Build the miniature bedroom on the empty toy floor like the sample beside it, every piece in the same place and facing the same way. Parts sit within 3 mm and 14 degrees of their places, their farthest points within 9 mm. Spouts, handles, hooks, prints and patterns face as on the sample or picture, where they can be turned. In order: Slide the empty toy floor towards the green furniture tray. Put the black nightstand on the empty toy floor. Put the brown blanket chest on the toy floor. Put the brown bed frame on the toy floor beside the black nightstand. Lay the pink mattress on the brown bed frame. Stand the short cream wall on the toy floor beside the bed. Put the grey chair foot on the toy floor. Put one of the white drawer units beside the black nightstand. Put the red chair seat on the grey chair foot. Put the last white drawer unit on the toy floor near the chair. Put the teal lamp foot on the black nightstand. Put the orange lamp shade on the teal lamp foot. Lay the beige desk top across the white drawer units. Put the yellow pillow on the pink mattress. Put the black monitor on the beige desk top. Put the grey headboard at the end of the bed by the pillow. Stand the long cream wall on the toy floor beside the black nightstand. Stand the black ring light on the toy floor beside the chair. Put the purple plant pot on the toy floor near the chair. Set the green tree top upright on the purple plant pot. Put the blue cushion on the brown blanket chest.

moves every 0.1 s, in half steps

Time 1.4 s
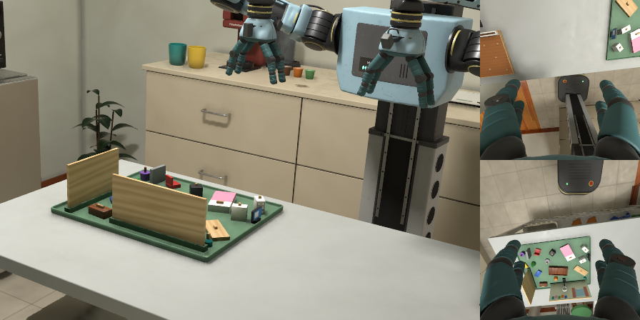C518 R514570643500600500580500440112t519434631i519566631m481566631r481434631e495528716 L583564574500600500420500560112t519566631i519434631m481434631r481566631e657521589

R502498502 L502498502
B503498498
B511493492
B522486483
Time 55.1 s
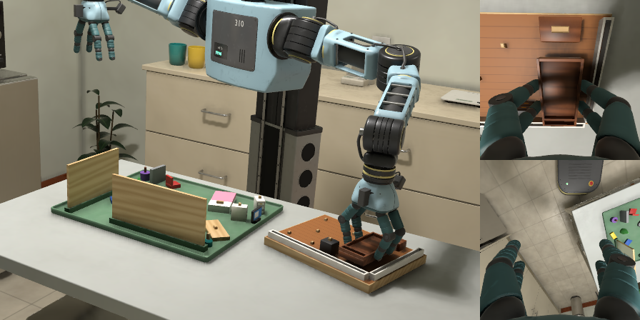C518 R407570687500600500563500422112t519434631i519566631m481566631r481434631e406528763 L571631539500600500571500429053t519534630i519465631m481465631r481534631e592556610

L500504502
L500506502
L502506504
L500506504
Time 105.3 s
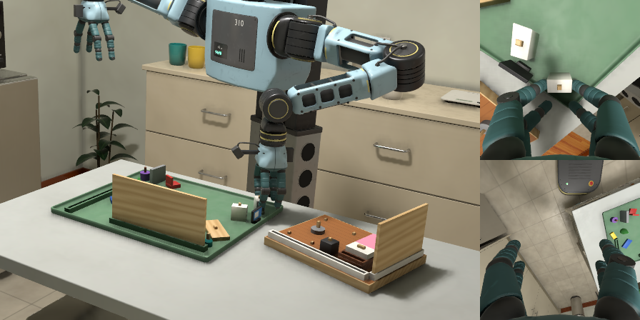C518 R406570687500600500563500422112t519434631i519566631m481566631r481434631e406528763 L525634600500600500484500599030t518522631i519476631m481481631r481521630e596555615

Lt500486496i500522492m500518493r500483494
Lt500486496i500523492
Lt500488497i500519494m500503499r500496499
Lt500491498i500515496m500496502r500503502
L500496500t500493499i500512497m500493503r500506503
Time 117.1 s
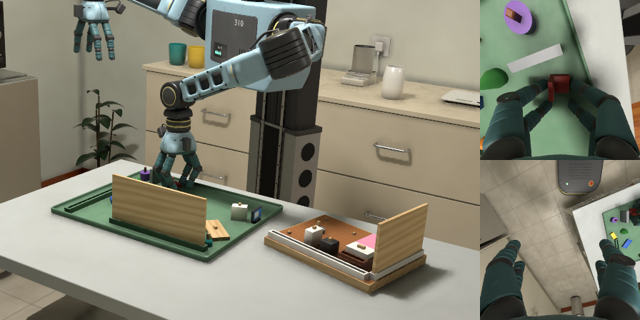C518 R406570688500600500563500422112t519434631i519566631m481566631r481434631e406527763 L470638628502600497581500558030t519522632i519476632m481481631r481520631e528549594

Li500506499
Lt500496499m500504499r500496499
Lt500493498i500511497m500509497r500491497
Lt500490496i500515495m500514495r500487495
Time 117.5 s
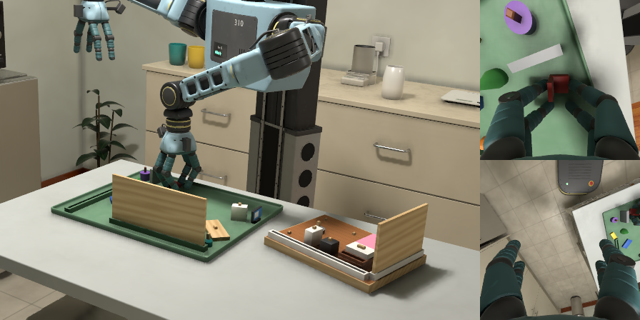C518 R406570688500600500563500422112t519434631i519566631m481566631r481434631e406527763 L470638628502600497581500558025t519519631i519478631m481485630r481515630e528550594

Lt500491497m500511496
L504502500i500514496r500494498
L504496500t500493498i500513497m500501500r500499500
L506480498500498498500t500494498i500511497r500500501
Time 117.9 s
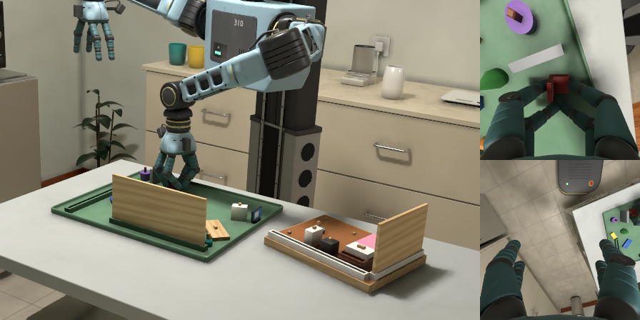C518 R406570687500600500563500422112t519434631i519566631m481566631r481434631e406527763 L470638628502600496581500558023t519518631i519479631m481493627r481507627e528549594

L512462495500490500500m500499501r500501501
L536438475500466500500t500497500i500506499m500495502r500505502e551468492
L564426453498438500500t500498500m500495502
L588432433500408500500i500505499r500505502
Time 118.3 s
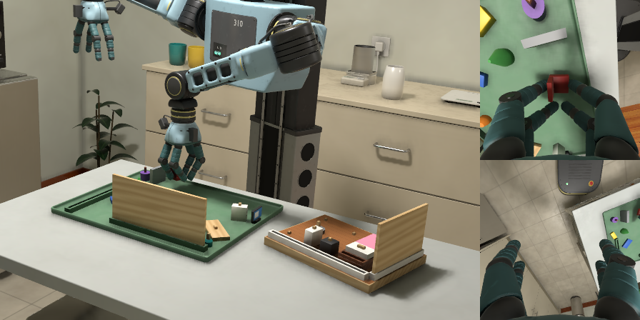C518 R406570687500600500563500422112t519434631i519566631m481566631r481434631e406528763 L475630624503600497571500571024t519519631i519478631m481490629r481510629e536545592

L601446424500390500500i500504499m500497501
L605466422500378498500t500498499m500497501r500503501
L600480426500374498500i500503499m500497501
L596492430500372498500r500502500
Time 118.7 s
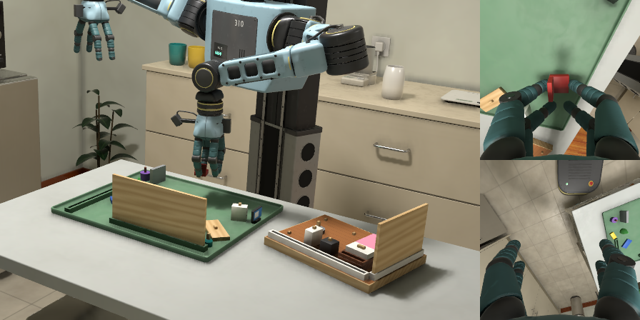C518 R407570687500600500563500422112t519434631i519566631m481566631r481434631e406528763 L492622612504600500511500599025t519519631i519478631m481486630r481514630e561546594

L592496431500372498500t500496499i500506498m500501499r500499499
L590498433500372498500t500494498i500509497m500505498r500495498
L590500435498372498500t500493498i500511497m500507498r500493498
L590500435498374498500t500493498i500512497m500506498r500494498
